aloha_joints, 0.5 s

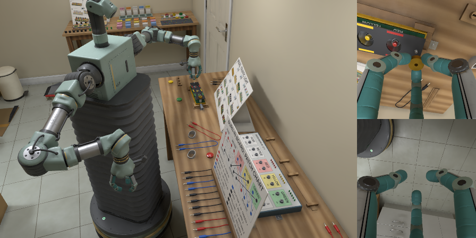R joints 16 75 -30 131 106 -111 157, 302 -383 108, -2 -2 -100, 29 -96 2, 35, tips 0 -25 147, 22 13 147, -22 13 147. L joints 123 108 -132 100 -131 97 131, 248 621 105, 1 0 -100, -96 26 -1, 19, tips 0 17 146, 16 -9 146, -15 -9 146. Torso joints 432. Base. Camera 838 -1031 1016, -33 74 -58, 93 37 -4
[2.142, 1.892, -2.299, 1.740, -2.287, 1.693, 2.287, 0.14, 0.000, 0.017, 0.146, 0.016, -0.009, 0.146, -0.015, -0.009, 0.146, 0.279, 1.302, -0.532, 2.291, 1.845, -1.937, 2.737, 0.25, 0.000, -0.025, 0.147, 0.022, 0.013, 0.147, -0.022, 0.013, 0.147, 0.432, 0.000, 0.000, 0.000]

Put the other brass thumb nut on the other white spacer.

[2.094, 1.856, -2.366, 1.705, -2.202, 1.547, 2.349, 0.03, 0.000, 0.009, 0.143, 0.006, -0.003, 0.142, -0.005, -0.003, 0.141, 0.279, 1.302, -0.532, 2.291, 1.845, -1.938, 2.737, 0.25, 0.000, -0.025, 0.147, 0.022, 0.013, 0.147, -0.022, 0.013, 0.147, 0.432, 0.000, 0.000, 0.000]
